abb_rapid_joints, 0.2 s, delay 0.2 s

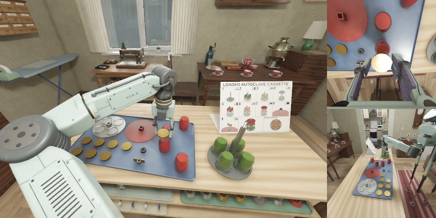R joints -63 106 75 110 -110 -98 135, 662 38 154, 0 1 -100, -9 -100 -1, 52. Torso joints 612. Base. Camera 244 6 560, 82 6 -57, 7 -100 0
MoveAbsJ [-62.9,106.4,75.4,110.2,-110.4,-97.9,134.6], vmax, fine, tool0;
g_MoveTo 51.6;
Set_torso [612.2];
Set_base [0.0,0.0,0.0];

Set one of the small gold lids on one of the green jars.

MoveAbsJ [-46.3,110.4,77.5,102.5,-112.7,-97.2,125.5], vmax, fine, tool0;
g_MoveTo 42.5;
Set_base [-0.1,-0.1,0.0];
